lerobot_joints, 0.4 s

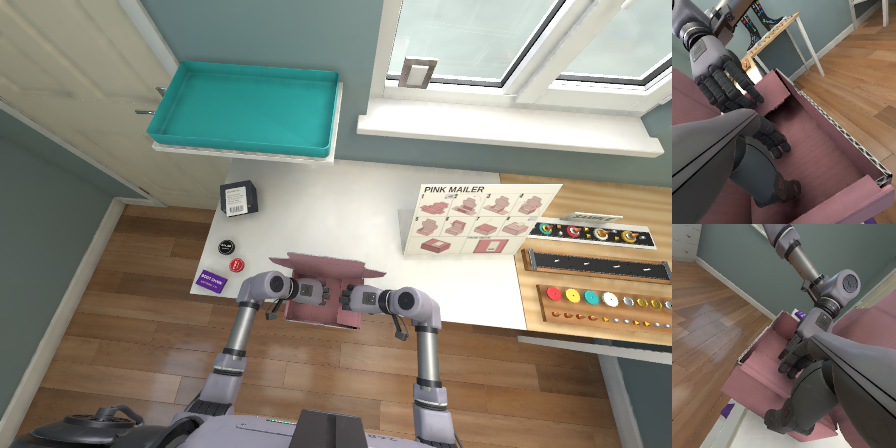R joints -19 1 104 -135 86 87, 249 -56 847, 0 12 -99, 0 99 12, 52, tips 15 13 124, 23 80 125, 5 81 125, -14 80 122, -35 80 109. L joints -18 4 97 -138 80 83, 255 92 798, 2 -1 -100, 1 100 -1, 39, tips 15 -20 124, 23 -74 126, 5 -74 125, -13 -74 121, -34 -75 109. Torso joints 637. Base. Head 7 69. Camera 216 7 1644, 36 4 -93, 12 -99 0
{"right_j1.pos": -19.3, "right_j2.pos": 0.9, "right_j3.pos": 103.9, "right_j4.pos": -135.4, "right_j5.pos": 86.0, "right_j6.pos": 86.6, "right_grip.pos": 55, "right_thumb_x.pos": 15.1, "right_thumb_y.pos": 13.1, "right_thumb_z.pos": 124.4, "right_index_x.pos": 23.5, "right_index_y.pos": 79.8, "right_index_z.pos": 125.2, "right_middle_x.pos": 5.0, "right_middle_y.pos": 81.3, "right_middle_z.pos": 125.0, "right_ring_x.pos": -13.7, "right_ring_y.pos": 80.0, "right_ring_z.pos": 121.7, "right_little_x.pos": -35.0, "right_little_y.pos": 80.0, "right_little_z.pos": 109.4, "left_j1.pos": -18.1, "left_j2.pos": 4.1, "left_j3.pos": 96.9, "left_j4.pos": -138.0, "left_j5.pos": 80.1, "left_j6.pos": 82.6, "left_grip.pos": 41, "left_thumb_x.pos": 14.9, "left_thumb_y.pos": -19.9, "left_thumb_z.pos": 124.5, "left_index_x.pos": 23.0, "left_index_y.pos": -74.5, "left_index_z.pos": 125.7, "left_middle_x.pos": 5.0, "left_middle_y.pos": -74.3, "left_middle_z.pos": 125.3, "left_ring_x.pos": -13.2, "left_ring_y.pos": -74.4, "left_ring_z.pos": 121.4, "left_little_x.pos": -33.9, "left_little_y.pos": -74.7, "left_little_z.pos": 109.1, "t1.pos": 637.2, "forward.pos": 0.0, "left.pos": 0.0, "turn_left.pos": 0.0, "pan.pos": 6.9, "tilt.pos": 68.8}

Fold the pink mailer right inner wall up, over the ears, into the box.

{"right_j1.pos": -19.0, "right_j2.pos": 0.3, "right_j3.pos": 99.9, "right_j4.pos": -139.3, "right_j5.pos": 83.1, "right_j6.pos": 84.3, "right_grip.pos": 48, "right_thumb_x.pos": 15.1, "right_thumb_y.pos": 19.7, "right_thumb_z.pos": 124.4, "right_index_x.pos": 23.4, "right_index_y.pos": 80.0, "right_index_z.pos": 125.2, "right_middle_x.pos": 5.0, "right_middle_y.pos": 81.4, "right_middle_z.pos": 125.0, "right_ring_x.pos": -13.6, "right_ring_y.pos": 73.7, "right_ring_z.pos": 121.7, "right_little_x.pos": -33.4, "right_little_y.pos": 72.3, "right_little_z.pos": 109.4, "left_j1.pos": -18.3, "left_j2.pos": 4.0, "left_j3.pos": 96.0, "left_j4.pos": -137.9, "left_j5.pos": 79.2, "left_j6.pos": 82.0, "left_grip.pos": 45, "left_thumb_x.pos": 16.2, "left_thumb_y.pos": -17.8, "left_thumb_z.pos": 125.1, "left_index_x.pos": 22.9, "left_index_y.pos": -76.0, "left_index_z.pos": 125.5, "left_middle_x.pos": 5.0, "left_middle_y.pos": -74.8, "left_middle_z.pos": 124.9, "left_ring_x.pos": -13.2, "left_ring_y.pos": -74.8, "left_ring_z.pos": 121.2, "left_little_x.pos": -33.8, "left_little_y.pos": -74.9, "left_little_z.pos": 109.1, "t1.pos": 636.5, "forward.pos": 0.0, "left.pos": 0.1, "turn_left.pos": 0.0, "pan.pos": 7.0, "tilt.pos": 68.8}
